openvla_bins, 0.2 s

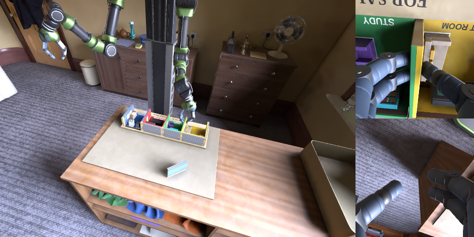R -708 -367 972, -8 73 68, 95 -15 28, 30, tips 0 -24 146, 12 23 146, -12 23 147. L 48 15 1070, -18 83 52, 95 29 -13, 7, tips 0 14 145, 12 -11 146, -12 -10 146. Base. Camera 825, 8 -73 -68

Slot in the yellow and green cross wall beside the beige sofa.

128 128 128 128 128 128 59 128 128 128 128 128 128 128 128 128 128 128 128 128 128 128 23 128 138 131 128 121 130 128 118 131 128 128 128
